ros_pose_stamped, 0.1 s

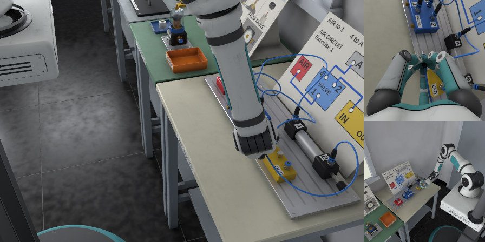R 614 -94 84, 40 63 -67, 57 -74 -36, 8, tips 0 -11 143, 10 -3 143, 8 8 143, -9 9 143, -11 -4 143. Base. Camera 206 -770 771, 22 74 -64, 96 -29 0
pose: {position: {x: 0.6144, y: -0.0944, z: 0.0841}, orientation: {x: -0.884, y: -0.227, z: -0.299, w: 0.278}}
gripper: {position: 0.0077}
thumb: {thumb_x: 0.0000, thumb_y: -0.0113, thumb_z: 0.1431}
index: {index_x: 0.0100, index_y: -0.0028, index_z: 0.1427}
middle: {middle_x: 0.0075, middle_y: 0.0084, middle_z: 0.1432}
ring: {ring_x: -0.0092, ring_y: 0.0091, ring_z: 0.1434}
little: {little_x: -0.0110, little_y: -0.0038, little_z: 0.1427}
base: {forward: 0.0000, left: 0.0000, turn_left: 0.000}

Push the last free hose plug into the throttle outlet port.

pose: {position: {x: 0.6135, y: -0.0979, z: 0.0959}, orientation: {x: -0.885, y: -0.292, z: -0.274, w: 0.238}}
gripper: {position: 0.0061}
thumb: {thumb_x: 0.0000, thumb_y: 0.0049, thumb_z: 0.1314}
index: {index_x: -0.0150, index_y: 0.0042, index_z: 0.1227}
middle: {middle_x: -0.0099, middle_y: -0.0134, middle_z: 0.1218}
ring: {ring_x: 0.0077, ring_y: -0.0105, ring_z: 0.1245}
little: {little_x: 0.0130, little_y: 0.0062, little_z: 0.1227}
base: {forward: 0.0000, left: -0.0001, turn_left: 0.000}
